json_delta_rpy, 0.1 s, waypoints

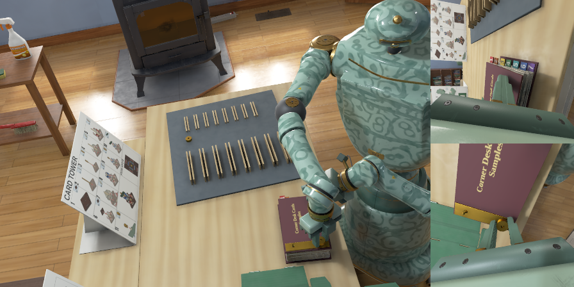R 576 63 79, 2 -1 -100, -97 25 -2, 24. L 460 -50 73, 44 -67 -60, -33 50 -80, 0. Base. Camera 1254 543 1257, -46 -58 -67, -68 72 -16

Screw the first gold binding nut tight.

{"right": {"position": {"x": -1.9, "y": 0.6, "z": -1.1}, "rotation": {"roll": -0.1, "pitch": 0.3, "yaw": -0.2}, "grip": 0.00}, "left": {"position": {"x": 0.5, "y": 0.3, "z": -2.7}, "rotation": {"roll": 0.9, "pitch": 0.4, "yaw": -0.3}}, "base": {"forward": 0.1, "left": -0.1, "turn_left": 0.0}}
